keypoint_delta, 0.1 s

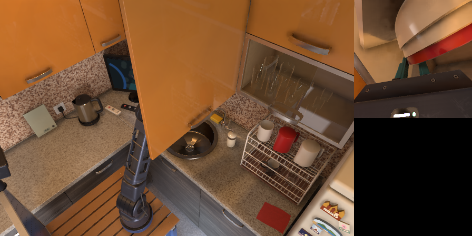R 268 632 1206, 93 33 18, -8 -30 95, 24. Camera 1555, -3 73 68, 100 4 0

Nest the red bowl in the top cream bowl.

R496494500505490501503489500
